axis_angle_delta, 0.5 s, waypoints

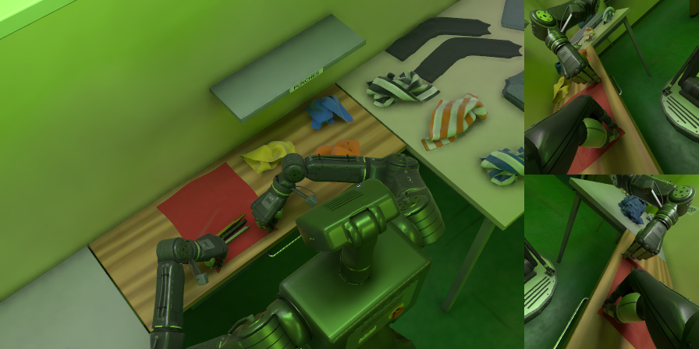R 403 -61 819, -1 0 -100, 0 100 0, 0, tips 15 39 125, 17 51 126, 7 44 64, -9 41 57, -21 41 52. L 406 126 817, 0 -1 -100, 1 100 -1, 0, tips 15 -40 125, 16 -54 126, 6 -43 68, -10 -40 61, -21 -39 55. Base. Camera -325 439 2433, 46 -31 -83, -62 -79 -5

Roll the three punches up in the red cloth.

right position: 0.8 -0.1 2.1; thumb: 0.4 3.6 -1.8; index: 0.7 -3.4 -1.9; middle: 0.0 0.1 -0.1; ring: -0.1 0.2 -0.1; little: 0.0 0.0 0.0
left position: 0.7 0.2 2.2; rotation: -0.38 -0.92 -0.04 0.1; thumb: 0.5 -3.4 -1.8; index: 0.8 3.5 -2.0; middle: 0.0 -0.1 -0.5; ring: 0.0 -0.1 -0.3; little: 0.0 -0.1 -0.3
base: 0.0 0.0 0.0
